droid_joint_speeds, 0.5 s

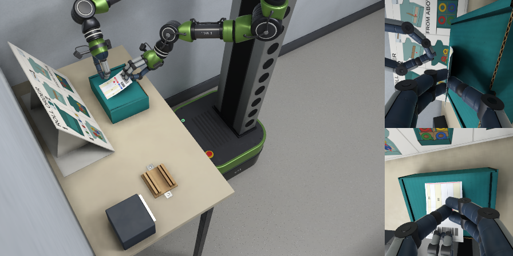R joints -9 21 66 52 -80 94, 587 -27 133, 0 21 -98, -3 -98 -21, 0, tips 0 -4 144, 12 4 146, -12 6 146. L joints -43 -6 84 -25 -56 52, 512 -2 108, 95 -1 -31, -31 0 -95, 0, tips 0 5 144, 12 -7 146, -12 -8 146. Torso joints 829. Base. Camera 879 905 1152, -35 -46 -82, -84 54 6

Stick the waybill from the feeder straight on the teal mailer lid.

[-0.07, 0.09, -0.36, 0.06, 0.21, -0.18, 1.00, 0.000, 0.000, 0.000, 0.000, 0.000, 0.000, 0.000, 0.000, 0.000, 0.00, 0.00, -0.01, -0.01, 0.01, 0.01, 1.00, 0.000, 0.003, 0.000, 0.000, 0.000, 0.000, 0.000, 0.000, 0.000, 0.000, 0.000, 0.000, 0.000]
